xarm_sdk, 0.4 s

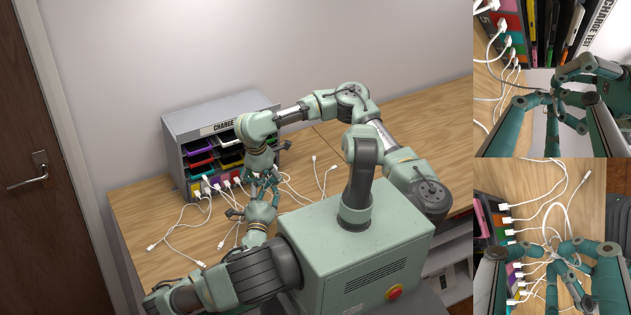R 491 -34 147, 8 -20 -98, -79 59 -18, 29, tips 0 -22 133, 24 5 132, -18 10 133. L 476 -28 145, 82 -56 13, 22 52 83, 2, tips 0 12 145, 0 -6 141, -8 -4 145. Base. Camera -544 495 1253, 69 -30 -66, -42 -91 -3
right.set_servo_cartesian([491.4, -34.0, 146.9, -169.3, -6.6, -127.8])
right.set_gripper_position(173)
right.move_thumb(0.0, -22.2, 132.8)
right.move_index(24.2, 5.3, 132.4)
right.move_middle(-17.9, 9.6, 132.7)
left.set_servo_cartesian([476.1, -27.9, 144.6, 80.7, 33.1, 50.3])
left.set_gripper_position(11)
left.move_thumb(0.0, 11.9, 144.6)
left.move_index(0.0, -5.7, 141.0)
left.move_middle(-8.1, -3.9, 144.9)
base.move(0.0, 0.0, 0.0)

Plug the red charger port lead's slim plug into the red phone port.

right.set_servo_cartesian([490.8, -32.7, 145.1, -169.4, -6.3, -127.9])
right.set_gripper_position(271)
right.move_thumb(0.0, -29.1, 132.7)
right.move_index(26.6, 20.6, 131.3)
right.move_middle(-25.9, 15.2, 132.1)
left.set_servo_cartesian([476.2, -29.4, 147.0, 80.5, 33.3, 50.1])
left.set_gripper_position(256)
left.move_thumb(0.0, -20.9, 119.7)
left.move_index(-28.1, 16.3, 107.0)
left.move_middle(30.4, 17.8, 102.1)
base.move(0.1, 0.0, 0.0)
